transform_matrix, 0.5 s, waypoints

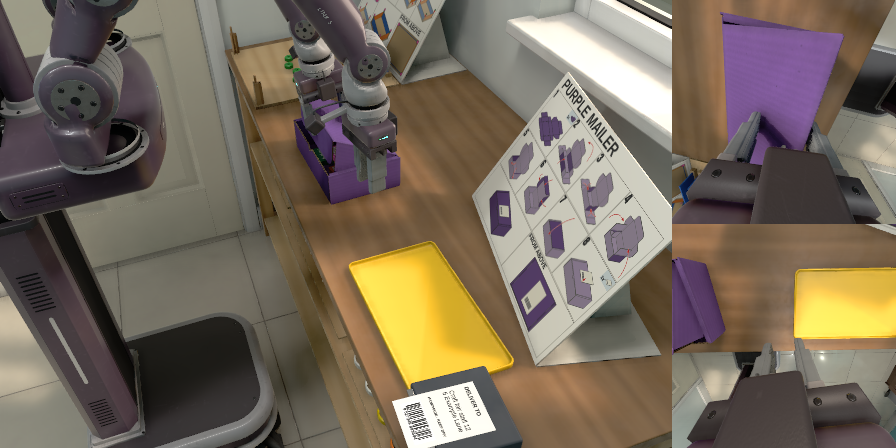R 461 -240 167, 1 0 -100, 16 -99 1, 30. L 471 39 121, 10 1 -99, -99 -3 -10, 65. Base. Camera 180 -1038 793, 20 74 -65, 95 -31 -7
right matrix: 0.986 0.164 0.010 0.461 0.164 -0.986 -0.004 -0.240 0.010 0.006 -1.000 0.167; gripper: 0.030
left matrix: 0.031 -0.994 0.105 0.471 -1.000 -0.030 0.007 0.039 -0.004 -0.105 -0.994 0.121; gripper: 0.065
base: 0.000 0.000 0.000

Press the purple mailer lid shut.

right matrix: 0.986 0.164 0.011 0.461 0.164 -0.986 -0.004 -0.240 0.010 0.006 -1.000 0.167
left matrix: 0.031 -0.986 0.164 0.466 -1.000 -0.030 0.010 0.038 -0.005 -0.165 -0.986 0.104
